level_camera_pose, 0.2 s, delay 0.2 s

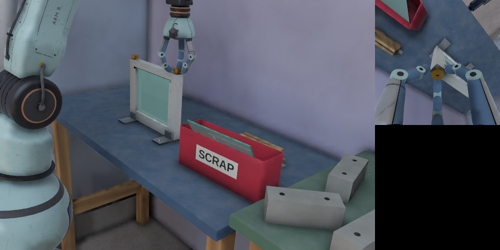R -16 269 1167, 0 100 1, -77 0 64, 35, tips 0 -25 146, 22 13 146, -22 13 146. Base. Camera 512, 2 36 93, 100 -5 0
R496567542500600501423500564035t500500500i500500500m500500500 B500500500

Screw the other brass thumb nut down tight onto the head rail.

R496567542500600500404500473027t500505500i496497500m504498500
